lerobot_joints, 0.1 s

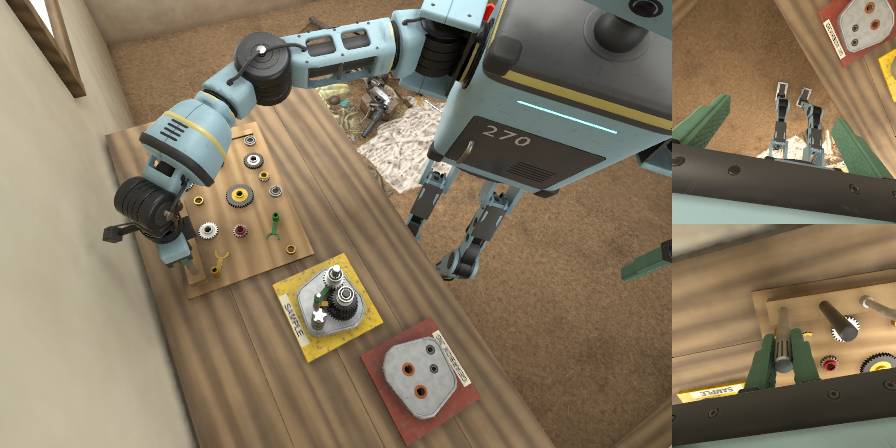R joints 104 60 -101 52 -83 76 33, 529 -600 893, 0 0 -100, -67 -75 0, 17. L joints 120 40 -66 113 110 -114 79, 395 177 1181, 0 0 -100, 0 -100 0, 110. Torso joints 459. Base. Camera 724 -252 1624, -47 -9 -88, -34 93 9
{"right_j1.pos": 104.4, "right_j2.pos": 59.9, "right_j3.pos": -100.6, "right_j4.pos": 51.8, "right_j5.pos": -82.6, "right_j6.pos": 75.8, "right_j7.pos": 33.1, "right_grip.pos": 15, "left_j1.pos": 119.8, "left_j2.pos": 39.6, "left_j3.pos": -66.3, "left_j4.pos": 112.6, "left_j5.pos": 109.9, "left_j6.pos": -114.1, "left_j7.pos": 79.0, "left_grip.pos": 100, "t1.pos": 458.5, "forward.pos": 0.0, "left.pos": 0.0, "turn_left.pos": 0.0}

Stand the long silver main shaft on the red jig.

{"right_j1.pos": 107.7, "right_j2.pos": 61.0, "right_j3.pos": -100.2, "right_j4.pos": 55.2, "right_j5.pos": -83.9, "right_j6.pos": 79.0, "right_j7.pos": 35.5, "right_grip.pos": 0, "left_j1.pos": 119.7, "left_j2.pos": 39.7, "left_j3.pos": -66.2, "left_j4.pos": 112.6, "left_j5.pos": 109.9, "left_j6.pos": -114.1, "left_j7.pos": 78.9, "left_grip.pos": 100, "t1.pos": 458.7, "forward.pos": -0.1, "left.pos": 0.1, "turn_left.pos": 0.0}
